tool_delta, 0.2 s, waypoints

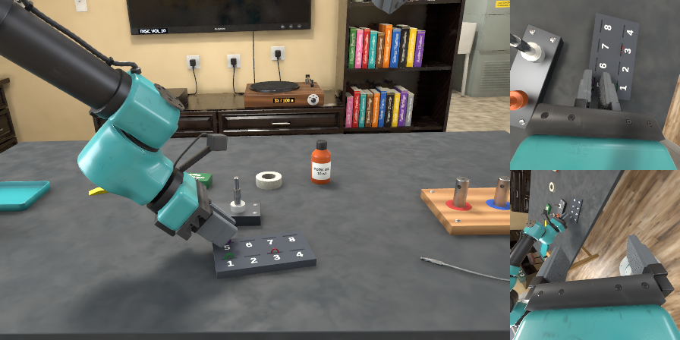R 91 10 124, 10 74 67, 63 47 -62, 94. L -59 319 543, 70 70 12, 18 0 -98, 14. Camera 1155, -1 38 93, 100 3 0

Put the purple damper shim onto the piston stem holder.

L500500500500500500486
